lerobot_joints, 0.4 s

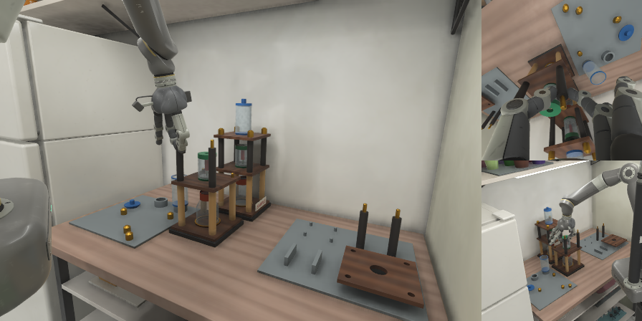R joints -6 22 43 107 -43 56 -41, 492 348 287, 20 7 -98, 2 100 7, 15, tips 0 -19 175, 30 106 171, 0 18 177, -30 95 176. Torso joints 802. Base. Camera 187 -419 417, 56 80 -21, 82 -57 2
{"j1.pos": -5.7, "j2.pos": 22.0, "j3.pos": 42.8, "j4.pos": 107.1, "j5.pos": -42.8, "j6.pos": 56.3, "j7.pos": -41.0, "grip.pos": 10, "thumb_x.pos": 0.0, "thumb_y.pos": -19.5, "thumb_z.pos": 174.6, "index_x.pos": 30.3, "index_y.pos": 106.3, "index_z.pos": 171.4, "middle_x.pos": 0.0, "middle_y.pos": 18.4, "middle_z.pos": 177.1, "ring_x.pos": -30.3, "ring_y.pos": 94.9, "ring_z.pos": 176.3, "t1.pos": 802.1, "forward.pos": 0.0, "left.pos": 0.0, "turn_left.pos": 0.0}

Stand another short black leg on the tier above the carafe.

{"j1.pos": -6.1, "j2.pos": 22.2, "j3.pos": 42.5, "j4.pos": 106.9, "j5.pos": -43.1, "j6.pos": 57.1, "j7.pos": -40.7, "grip.pos": 10, "thumb_x.pos": 0.0, "thumb_y.pos": -21.3, "thumb_z.pos": 174.8, "index_x.pos": 30.3, "index_y.pos": 107.3, "index_z.pos": 170.9, "middle_x.pos": 0.0, "middle_y.pos": 20.2, "middle_z.pos": 177.3, "ring_x.pos": -30.3, "ring_y.pos": 94.8, "ring_z.pos": 176.4, "t1.pos": 802.1, "forward.pos": 0.0, "left.pos": 0.0, "turn_left.pos": 0.0}
